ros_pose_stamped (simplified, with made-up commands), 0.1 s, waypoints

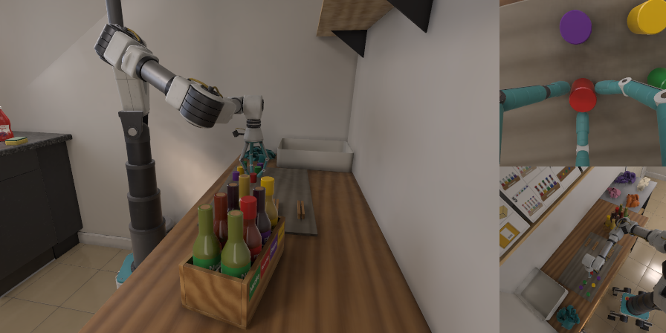R 485 -122 43, 0 0 -100, 87 50 0, 35, tips 0 -24 200, 20 11 200, -21 12 200. Base. Camera 301 -1200 427, 15 94 -30, 99 -15 1
pose: {position: {x: 0.4854, y: -0.1219, z: 0.0433}, orientation: {x: 0.499, y: 0.867, z: 0.000, w: 0.001}}
gripper: {position: 0.0346}
thumb: {thumb_x: 0.0000, thumb_y: -0.0237, thumb_z: 0.1997}
index: {index_x: 0.0201, index_y: 0.0115, index_z: 0.1996}
middle: {middle_x: -0.0212, middle_y: 0.0121, middle_z: 0.1995}
base: {forward: 0.0000, left: 0.0000, turn_left: 0.000}

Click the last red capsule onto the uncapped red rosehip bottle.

pose: {position: {x: 0.4860, y: -0.1224, z: 0.0382}, orientation: {x: 0.499, y: 0.866, z: 0.001, w: 0.002}}
gripper: {position: 0.0130}
thumb: {thumb_x: 0.0000, thumb_y: -0.0149, thumb_z: 0.1979}
index: {index_x: 0.0102, index_y: 0.0063, index_z: 0.1974}
middle: {middle_x: -0.0119, middle_y: 0.0074, middle_z: 0.1972}
base: {forward: 0.0000, left: -0.0007, turn_left: 0.000}
